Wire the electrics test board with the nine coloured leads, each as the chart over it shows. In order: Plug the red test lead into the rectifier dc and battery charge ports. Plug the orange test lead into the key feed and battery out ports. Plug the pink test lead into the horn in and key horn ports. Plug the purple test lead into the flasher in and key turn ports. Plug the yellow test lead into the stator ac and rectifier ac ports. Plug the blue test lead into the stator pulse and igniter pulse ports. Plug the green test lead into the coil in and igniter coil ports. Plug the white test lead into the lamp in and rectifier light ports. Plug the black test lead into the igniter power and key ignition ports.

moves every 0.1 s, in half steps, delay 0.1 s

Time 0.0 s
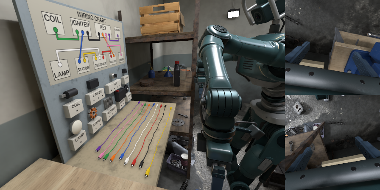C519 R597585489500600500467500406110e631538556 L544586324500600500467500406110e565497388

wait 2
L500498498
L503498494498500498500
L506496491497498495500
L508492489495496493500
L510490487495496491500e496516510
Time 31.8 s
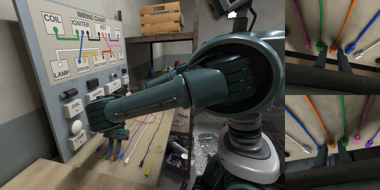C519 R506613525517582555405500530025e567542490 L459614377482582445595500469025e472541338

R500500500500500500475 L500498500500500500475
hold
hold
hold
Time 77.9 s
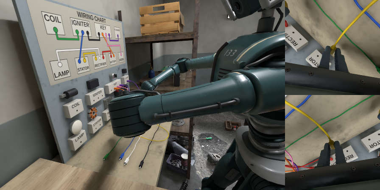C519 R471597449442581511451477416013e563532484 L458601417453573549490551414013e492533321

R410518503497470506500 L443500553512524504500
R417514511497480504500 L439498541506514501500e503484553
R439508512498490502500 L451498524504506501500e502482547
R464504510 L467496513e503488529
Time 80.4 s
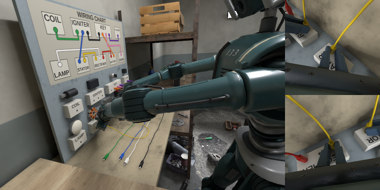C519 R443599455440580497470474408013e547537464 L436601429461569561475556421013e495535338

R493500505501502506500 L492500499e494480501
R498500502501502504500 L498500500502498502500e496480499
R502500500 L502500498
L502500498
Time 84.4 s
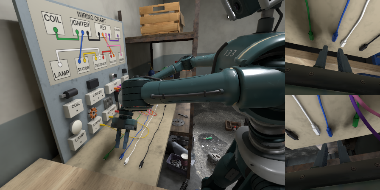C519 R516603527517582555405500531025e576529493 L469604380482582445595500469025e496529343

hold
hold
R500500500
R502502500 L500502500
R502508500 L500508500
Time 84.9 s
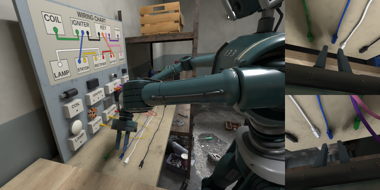C519 R516604527517582555405500531025e575530492 L469606379482582446595500469025e496530343

R500516500 L500516500
R500528500 L500528500
R500536500 L502536500e508516513
R500532500 L502532500
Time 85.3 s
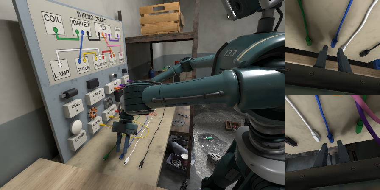C519 R516609527517582555405500531025e575531492 L469610379482582446595500469025e496533343

R500522500 L500522500
hold
L500504500
hold
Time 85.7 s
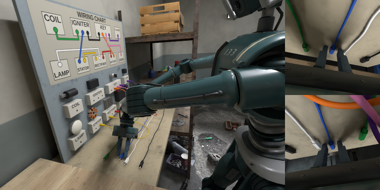C519 R516613527518582555405500531025e573534490 L469614379482582446595500469025e498535345

R500500500500502500475 L500500500500502500475
hold
R500500500500500500500 L500500500500500500500
L500500500
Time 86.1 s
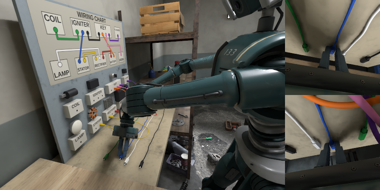C519 R516613527518582555405500531013e573534490 L469614379481582446595500468013e498535345

hold
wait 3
R498490498 L500490502
R501478496 L504478503
R511462492500496500500 L516460501498504498500
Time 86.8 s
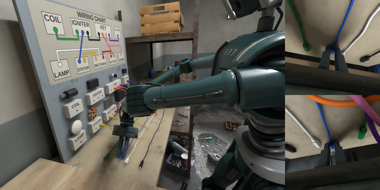C519 R516611527518582555405500531013e573533490 L469613380481582446595500468013e497535345

R527452486500490500500 L531450497499512496500
R552452480500480500500 L557452487497522491500
R576460472500472500500 L579462479496528489500e484464463
R588466470500468500500 L587466474494530487500e488468472
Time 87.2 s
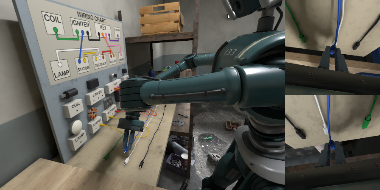C519 R524602524512582556402500521013e583527496 L479604378479582447590496457013e495529340

R588468468500466500500 L587466474494532487500e492472476
R586466468500466500500 L587468474494532487500e493476479
R582470467498468500500 L585472474494532487500e496484487
R568470467498470500500 L574474480496530489500e497482493
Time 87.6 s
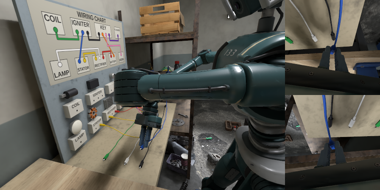C519 R542596516497582558400499496013e608522502 L497597373474582450577487438013e493522335

R545472463500470500500 L557478487497528491500
R506474454500472500500 L528486501501526494500
R468474446498474502500 L499494516505524497500
R439476439495474503500e456490507 L473502528506524499500
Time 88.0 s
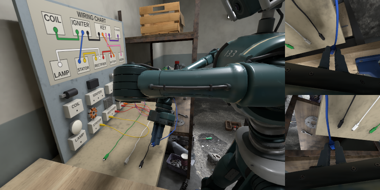C519 R549590508485582555403499475013e625521500 L507593371468584456562483423013e492519334

R422476434495474503500 L458508536510524504500
R414476431495474503500 L451510541512524504500
R414476431497474504500 L446510542512526504500
R414476431497476506500 L445508542512528504500
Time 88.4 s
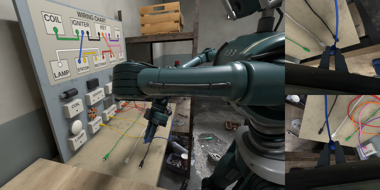C519 R532584493473583549410496457013e613519502 L498594379460586468548489413013e492518334

R414476433495476505500 L446508542512528504500
R412476433495474505500e425482490 L446508542512526504500
R412474433495474505500 L446508542512526504500
R414474433495474503500 L446508542512526504500e499496494
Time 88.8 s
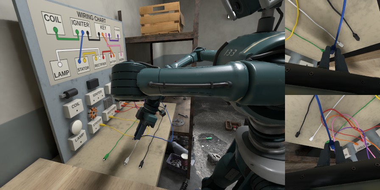C519 R514579479462583541419491441013e596517500 L486596388453587483530497405013e492518332

R414474431495474503500 L448508544513528504500e499496494
R414476431495474505500 L446506544513528504500
R414476433497474506500 L445506542512526504500
R414476433497474506500 L445508542512526504500
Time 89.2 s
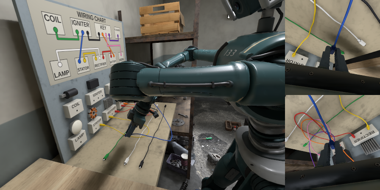C519 R495573465453583530432487428013e580515495 L475598397449586501510506401013e492518331

R414476431495474505500 L446508544512526504500
R416476431495474503500 L446508544513526504500e499510494
R416474429495476503500 L444508543513526504500e500506498
R416474429495476505500 L443508541512528504500
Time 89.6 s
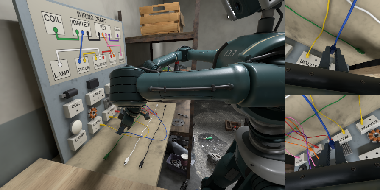C519 R477568450446582518447484417013e567514488 L463600406448584518491515402013e492520329

R414476429495474505500 L443508541512526504500
R413480435497474506500 L439508541510522504500
R412478441497476506500 L435506538508516503500
R417482464497484504500 L441504529506510501500
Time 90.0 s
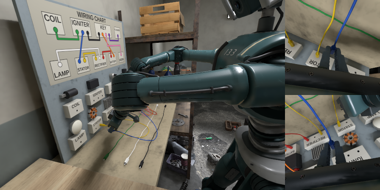C519 R456562434441580504466480408013e551514474 L448601415451580533472522406013e492525332

R423490487498490502500 L452502518e506508523
R443496501 L467500513502502500500
R466500507 L480498509
R485498508 L491500503
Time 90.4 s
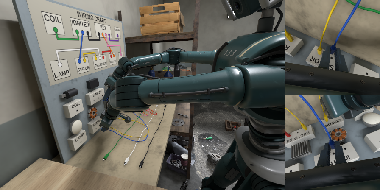C519 R445561432440580501470479407013e545515466 L441602418451580536470523408013e493526335

hold
L500500500
hold
hold
R497498506 L492498497
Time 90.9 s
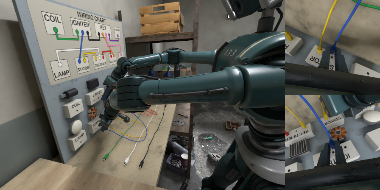C519 R443561433440580501470479407013e545515464 L440601419451580536470523408013e493527336

R492496511 L487496496
R488496512 L482496497
R486498510 L484498499
R485498508 L483500503
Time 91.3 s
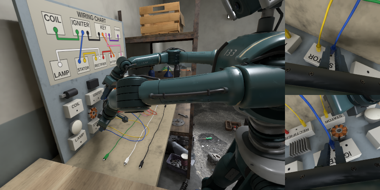C519 R442560435440580501470479407013e544515464 L437601418451580536470523408013e493527336

R483500505 L483500505
R481500507 L479500505
R476500510502500502500 L475500504500500502500
R473502514501500504500 L471500505
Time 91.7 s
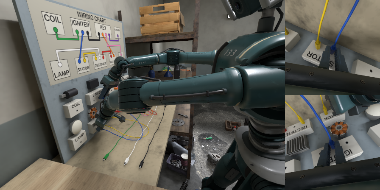C519 R439560436440580501470479407013e542516461 L434601419452580536470523408013e494529338

R469502515 L467500505501498504500
R476502512501502504500 L469500503
hold
hold
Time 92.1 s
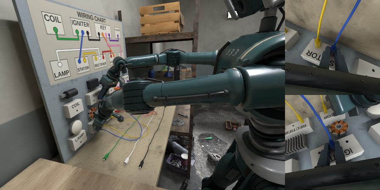C519 R437560437441581500471479407013e541517458 L433601419452580536470523408013e495531341

R487500508 L484500501501498504500
R493500505501502504500 L494500501
R500500502 L500500500502498502500
R502500500500500502500 L502500498
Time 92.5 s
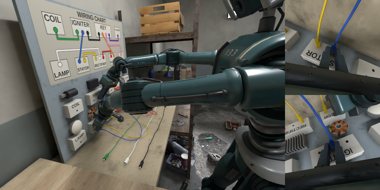C519 R437560437440580501470479407013e541517459 L433601419452580536470523408013e495530340

R502500498 L502500498500500500500
hold
hold
R504500499500500500510 L504500499500500500510
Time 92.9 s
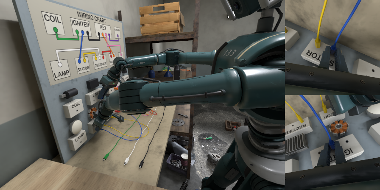C519 R437560437440580501470479407013e542516460 L433601419451580536470523408013e494530339

R504500499500500500509 L504500499500500500509
hold
hold
R500498502 L500498500
